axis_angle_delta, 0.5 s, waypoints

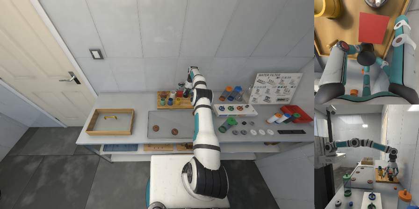R 799 -128 69, 0 0 -100, 70 -71 0, 48, tips 0 -31 146, 96 -31 142, 19 26 147, -19 27 146, -92 -30 144. Base. Camera 21 185 820, 64 -1 -77, -1 -100 0

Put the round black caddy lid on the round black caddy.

position: -1.4 0.6 3.0; rotation: -0.03 -0.24 0.97 0.5; gripper: 6.7; thumb: 0.0 -1.0 0.1; index: 1.0 -0.3 -0.7; middle: 0.6 0.7 0.1; ring: -0.5 0.7 0.1; little: -1.4 -0.4 -0.8
base: 0.0 0.0 0.0
